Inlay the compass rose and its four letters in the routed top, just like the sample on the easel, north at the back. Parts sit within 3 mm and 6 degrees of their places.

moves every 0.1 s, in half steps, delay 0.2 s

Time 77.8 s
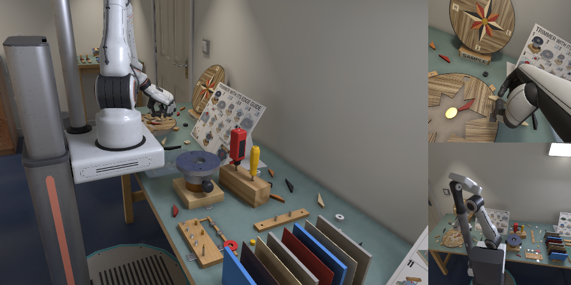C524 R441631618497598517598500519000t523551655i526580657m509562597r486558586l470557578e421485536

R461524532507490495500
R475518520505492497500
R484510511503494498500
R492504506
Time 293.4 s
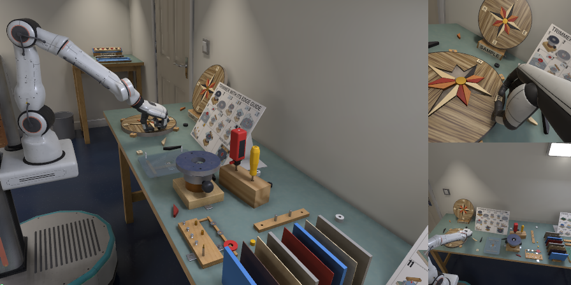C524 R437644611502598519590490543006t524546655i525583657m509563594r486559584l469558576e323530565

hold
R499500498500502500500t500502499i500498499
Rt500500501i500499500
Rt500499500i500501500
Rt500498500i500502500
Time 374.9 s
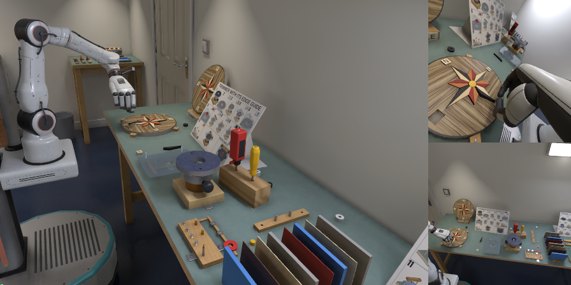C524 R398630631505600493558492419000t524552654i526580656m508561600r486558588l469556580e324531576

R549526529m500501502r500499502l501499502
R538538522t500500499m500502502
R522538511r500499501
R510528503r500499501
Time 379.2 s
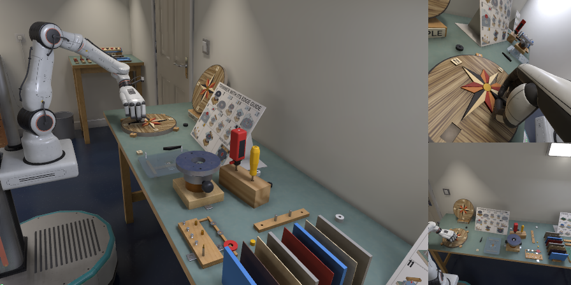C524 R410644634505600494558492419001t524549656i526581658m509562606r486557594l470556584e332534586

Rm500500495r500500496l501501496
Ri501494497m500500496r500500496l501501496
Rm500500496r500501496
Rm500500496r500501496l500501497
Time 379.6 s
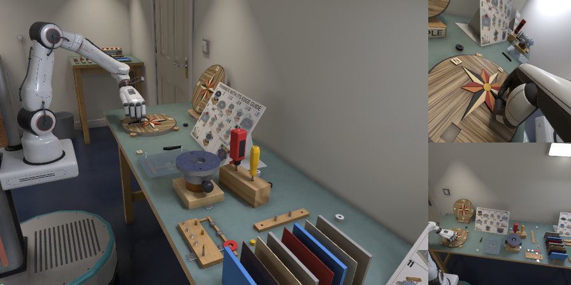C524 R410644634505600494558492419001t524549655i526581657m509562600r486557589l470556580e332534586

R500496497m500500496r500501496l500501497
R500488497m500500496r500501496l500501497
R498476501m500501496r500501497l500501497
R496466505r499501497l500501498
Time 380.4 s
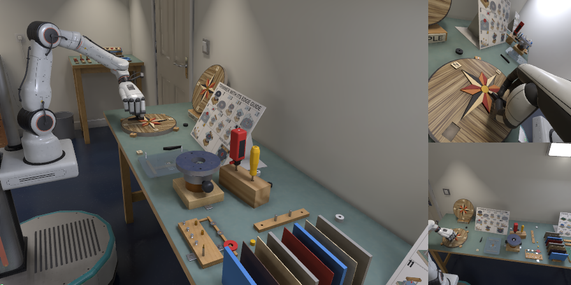C524 R408638636505600494558492419001t524549655i526580657m509563590r486559580l469559573e331533584

R423500586
R421500589
R428506582
R439514570
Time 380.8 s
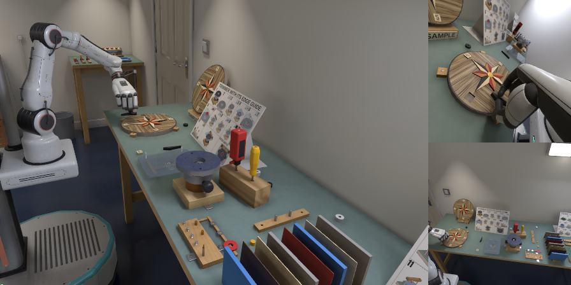C524 R394638652506600494558491419002t524549655i526580657m509564590r486560580l469559572e330535592

R450522554
R463528538
R476528524
R491522511
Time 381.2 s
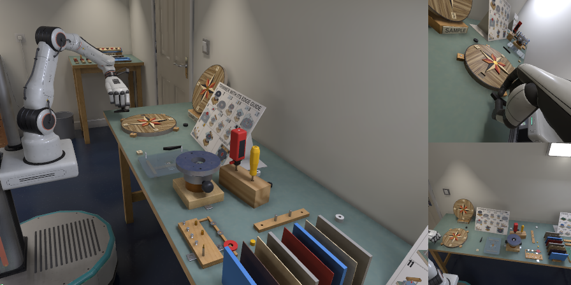C524 R380640667506600493558491419002t524549655i526580657m509564590r486560580l469559572e328540603

R497514502
hold
hold
hold
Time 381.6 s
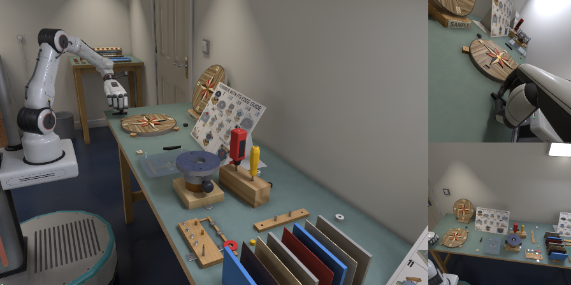C524 R377646671505600493558492419002t524549655i526580657m509564590r486560580l469559572e328542607

R502500499
R502506499
R500508497
R499508498
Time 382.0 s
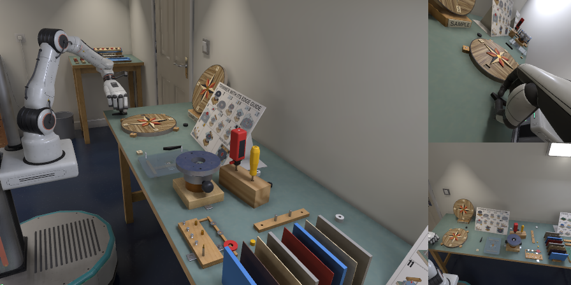C524 R377646671505600494558492419002t524549655i526580657m509564590r486560580l469559572e328542607

R499506498
R499504498
R500504497
R500504497
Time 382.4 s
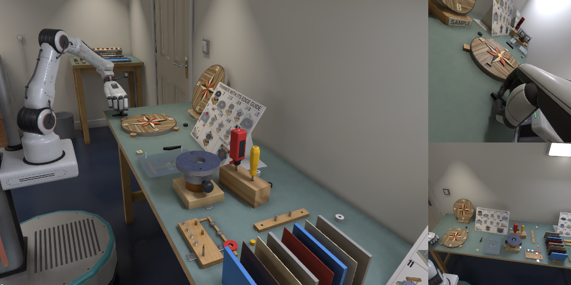C524 R377648671505600494558492419002t524549655i526580657m509564590r486560580l469559572e328542608

R500504497
R500498497
hold
hold
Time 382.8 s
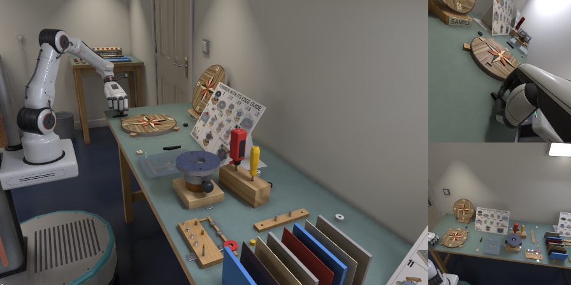C524 R377648671505600494558492419002t524549655i526580657m509564590r486560580l469559572e328542608

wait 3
R497498500
R496498501
R497498502
R497498502
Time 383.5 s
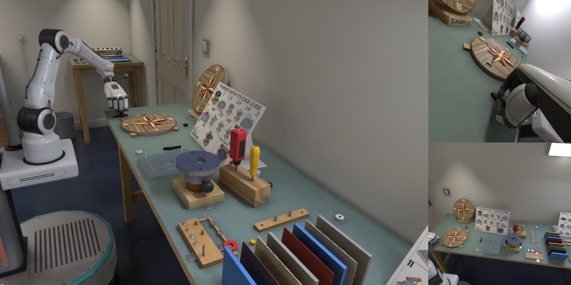C524 R377648671505600494558492419002t524549655i526580657m509564590r486560580l469559572e328542608

hold
R497498500
R498498501
hold
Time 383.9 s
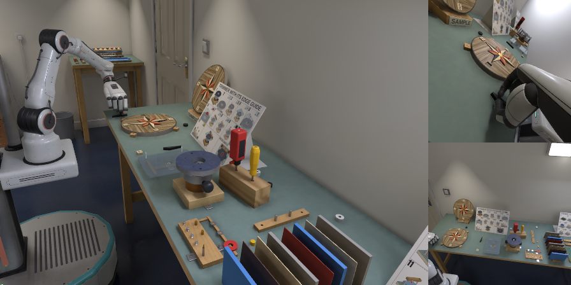C524 R376648672505600494558492419002t524549655i526580657m509564590r486560580l469559572e328543609

hold
hold
Rt500503499i500497499
R500500497500502500500t500499500i500499500
Ri500501500
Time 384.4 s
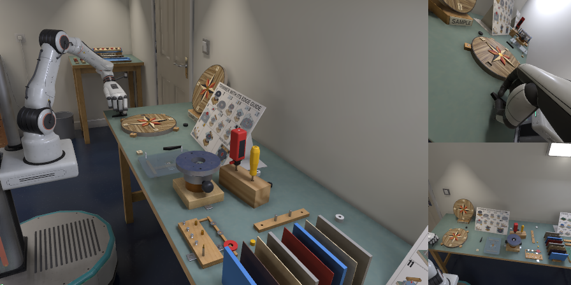C524 R376648672505600494558492419002t524549655i526580657m509564590r486560580l469559572e328543609

R500498497500500500500t500498500i500502500
R499498498500498500500t500498500i500504500
R499498498t500494500i499508500m500499505r500498503l500499502
R499496498t500495500i499508500m500498510r500498509l500499505
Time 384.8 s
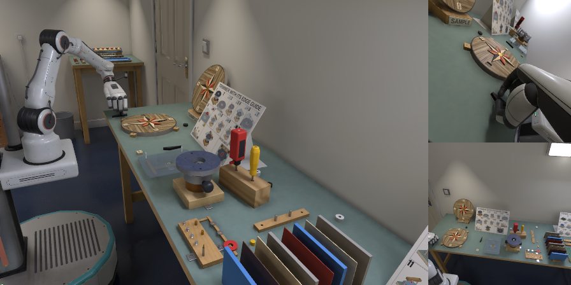C524 R376648672505600494558492419003t524548655i526580657m509564590r486560580l469559572e328543609

R500490497t500498500m500498511l501496506
R500480497m500500508r500499504l501498507
R500470500m500499505r500500503l500500504
R500462507m500500503r500500503l500501504
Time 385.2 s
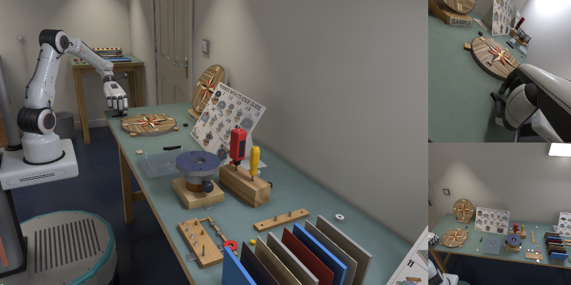C524 R376648672505600494558492419012t524543655i525589657m509562599r486558587l469557577e328543609

R499462516m500500502r500500503
R498480521r500500503
R498502521498500501500m500500501l501499501
R498512514r500500502
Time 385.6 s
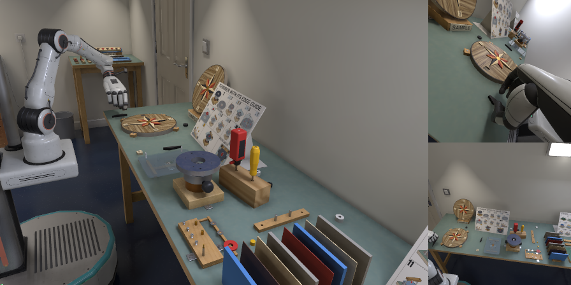C524 R376640674505600494559492419011t524543655i525590657m509562604r486557591l469556583e328542608

R499510506l501499501
hold
hold
hold
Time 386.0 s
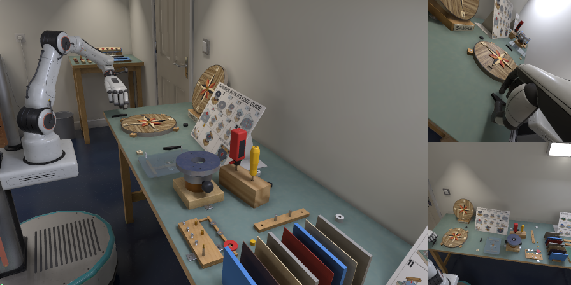C524 R376642677504600493558492419011t524543655i525590657m509561605r486557594l470555584e328544611

R501512480502502499500
R503524466502504499500
R504524471
R501518487
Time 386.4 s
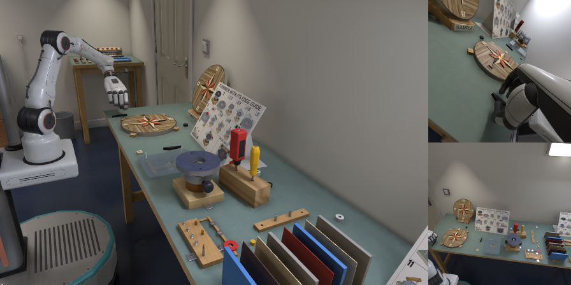C524 R376643676505600493558492419011t524543655i525590657m509561605r486557594l470555585e328544611

R499514496
R502508499
R500502497
hold
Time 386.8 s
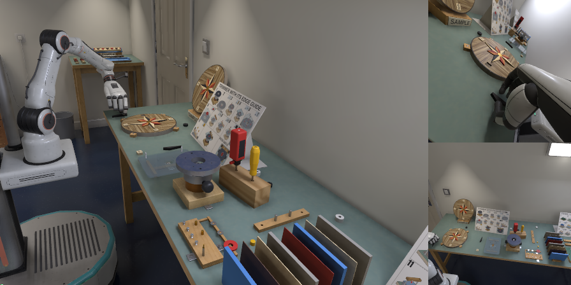C524 R376648673505600494557492418011t524543655i525590657m509561605r486557594l470555585e328543610

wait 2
Rt500505500i500494500
hold
Ri500494500
Rt500503500i501494500
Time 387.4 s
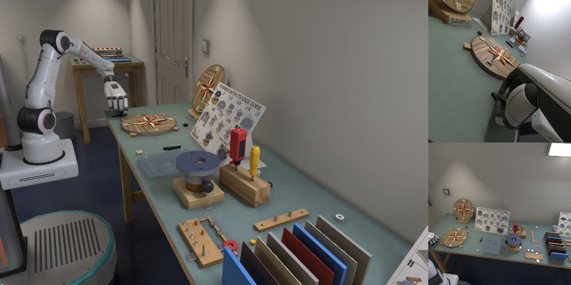C524 R376648673505600494557492418009t524545655i525589657m509561605r486557594l470555585e329543610

Ri501494500
Rt500503500i501494500
Rt500499500i500499499
Rt500501499i500498498m500500499r500500498l500500498
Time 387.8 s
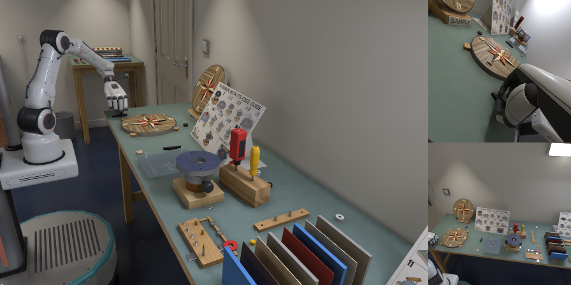C524 R376648673505600494557492418000t524550655i526581657m509561605r486557594l470555585e329543610

Rm500500497r500500496l500501497
Rt500503499i500497499m500500496
Rm500500496r500501497l501501498
Rt501502499l501500498
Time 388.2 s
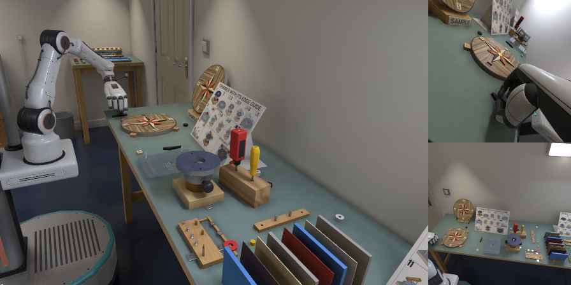C524 R376648673505600494557492418000t524549655i526580657m509561604r486557592l470556583e329543610

Rr500501498
R499496498
R499488498
R504476495
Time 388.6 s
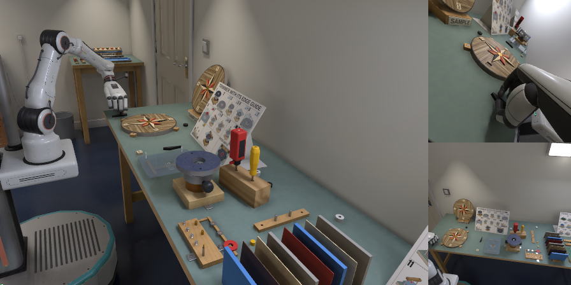C524 R376648673505600494557492418000t524549655i526579657m509562600r486558589l470556580e329543610

R509464489
R520460473500502500500
R534462454
R550470436
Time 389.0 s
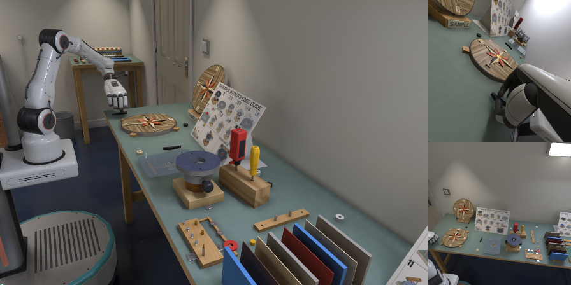C524 R377644672505600494557492418000t525549655i526579657m509562600r486558588l470556580e328542608

R561484420
R569492410
R572496408
R568498413
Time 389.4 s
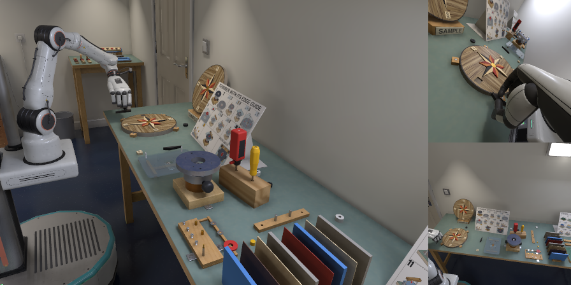C524 R387638659504600494557493418000t525549655i526579657m509561600r486558588l470556580e329537597

R558500423
R547502438
R538506449496502498500
R525510466
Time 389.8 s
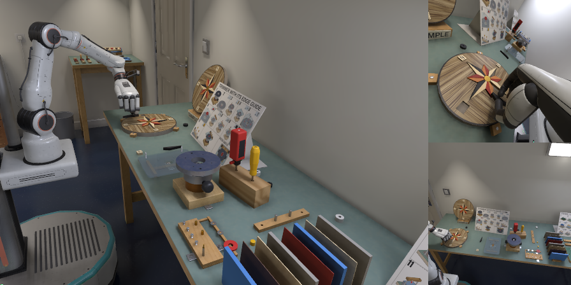C524 R402638641504600494557493418000t525549655i526579657m509561600r486558588l470556580e330534587

R515514480
R506510491
hold
hold
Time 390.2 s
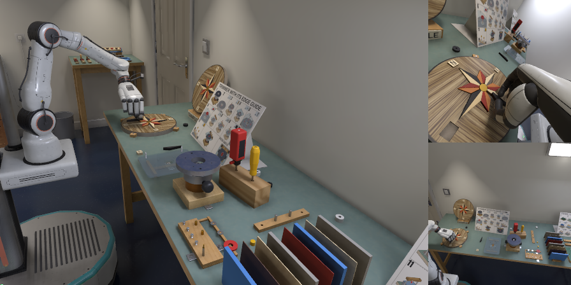C524 R408640634504600493556492417000t525549655i526579657m509561600r486558588l470556580e331533585

hold
R500500497
R500504497
R499508498
